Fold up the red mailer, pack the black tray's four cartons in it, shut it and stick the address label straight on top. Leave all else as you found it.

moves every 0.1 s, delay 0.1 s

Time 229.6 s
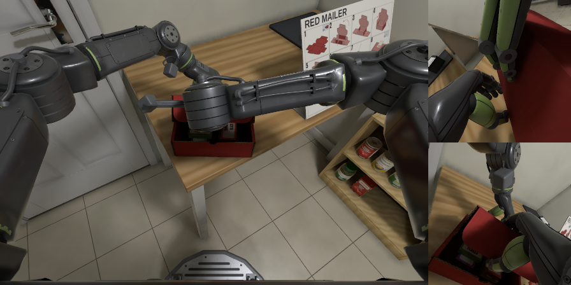C554 R494599343500597525502475597069t516510626i521594626m504595625r487594622l472593607e570550314 L495617370500600493400499491036t514479624i521428625m504427625r487427622l473425610e430555313 E500554

R500518500t500511499r500496500
R500519498498500500500t500506500i500492501
R501519497t500501500i500494501m500498501 Lt501500500
R501518496t500498500i500496501m500499501r500498500
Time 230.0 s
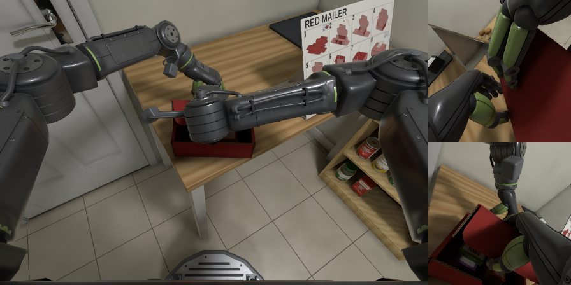C554 R494604344501596528502472596069t516510625i521594625m504594625r487593621l472593607e570553314 L495617370500600493400499491036t515479625i521428625m504427625r487427622l473425610e430555313 E500554

R501514496i500494501 L500499499
Rt500509500i499490501m500496500
Rt500518500i499487501m500494500r500497501
hold
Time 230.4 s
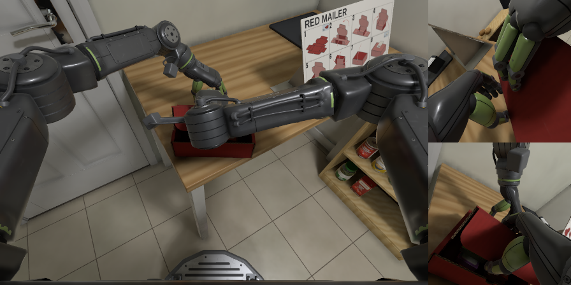C554 R494606344501596529502471596076t516505625i521596625m504596625r487594621l472593607e569555314 L495617370500600493400499491036t515479625i521428625m504427625r487427622l473425610e430555313 E500554

Rr500496501 Lt501500499
Rt500510500i500487502m500494501
Rt500507500i500490502
Rt500505500 Lt501500500
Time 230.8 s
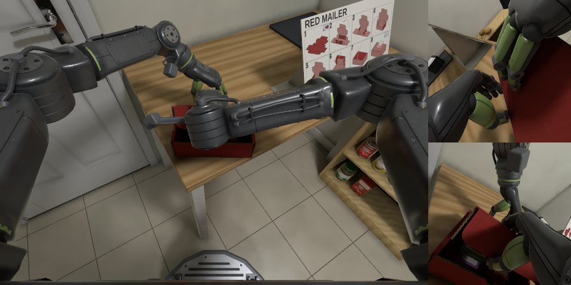C554 R494606344501596529502471596069t516512626i521595626m504595625r487593621l472593607e569555314 L495617370500600493400499491036t515479624i521428625m504427625r487427622l473425610e430555313 E500554

Rt500508499i500487501 L497490501499500497500t501501500i500498500m500499500r500499500l500499500
Rt500510499i500486501 L492474505497500493500
Rt500511499 L485463505495499490500t500502500i500497500m500498500r500498500l500498500
L479462499495499490500i500499500
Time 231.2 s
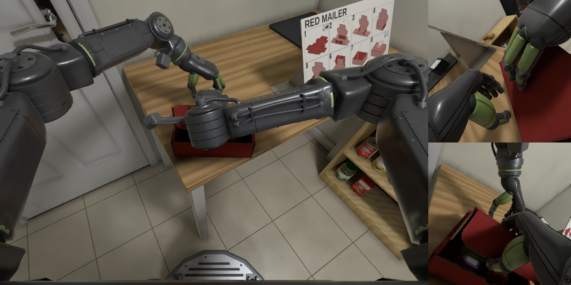C554 R494606344501596529502471596069t516511625i521594626m504595625r487593621l472593607e569555314 L493609371507599490401506491038t516480624i521426625m504427625r487426622l473424610e429554313 E500554

R500507497495500500500t500508500i499491501 L474466491496500491500t499502500i500499500m500498500r500498500l500498500e472491493
Rt500506500m501496500 L471470484497500493500r500499500e466490490
Rt500505500i500492501 L470477477496500493500t500502500i500498500m500498500r500498500l500498500e461495485
R501507497i500490501 L470487471496500492500e457502480
